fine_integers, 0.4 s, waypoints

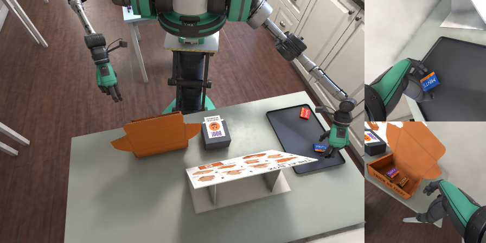R 399 -288 224, 2 1 -100, 92 39 2, 62, tips 15 8 125, 23 85 126, 6 86 125, -10 40 66, -22 39 60. L 473 658 28, -1 1 -100, -100 3 1, 61, tips 15 -9 124, 24 -85 126, 7 -85 126, -10 -40 66, -22 -39 60. Base. Camera 935 91 927, -51 -9 -86, -12 99 -4
39924,-28840,22432,17228,26152,206,6217,1525,836,12459,2345,8531,12564,640,8574,12540,-989,3998,6598,-2159,3887,5975,47341,65763,2802,21834,-22564,-237,6140,1492,-859,12450,2398,-8514,12552,679,-8484,12574,-954,-4000,6566,-2160,-3880,5967,0,0,0

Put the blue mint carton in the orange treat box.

39915,-28856,22386,17179,26138,253,6203,1545,854,12457,2342,8551,12564,637,8591,12583,-996,3993,6521,-2162,3956,5865,47341,65763,1602,22014,-22437,-284,4747,1502,-1563,12452,2395,-7680,12552,585,-7685,12552,-954,-3996,6474,-2147,-3881,5977,22,49,-4
